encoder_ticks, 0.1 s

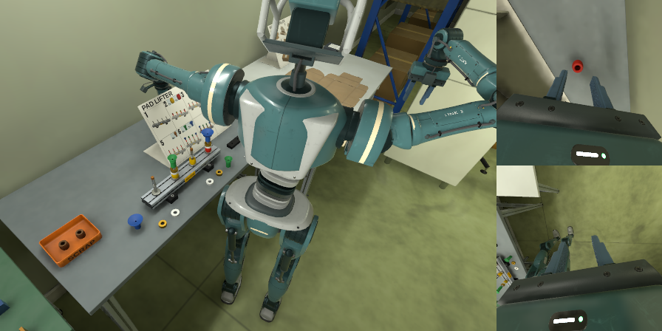R joints -32 116 48 102 -66 97 -150, 407 -369 1233, 0 0 -100, 0 -100 0, 46. L joints 85 78 -122 56 -68 60 -76, 353 667 906, 1 -1 -100, 74 67 0, 44. Torso joints 501. Base. Camera -636 -95 1734, 68 21 -71, 36 -93 7
1678,3366,2595,3204,1294,3154,340,46,3014,2939,665,2686,1277,2725,1184,44,501,0,0,2048

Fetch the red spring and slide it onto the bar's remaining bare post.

1679,3365,2595,3204,1294,3155,340,46,2926,2895,667,2640,1347,2665,1154,44,501,0,0,2048
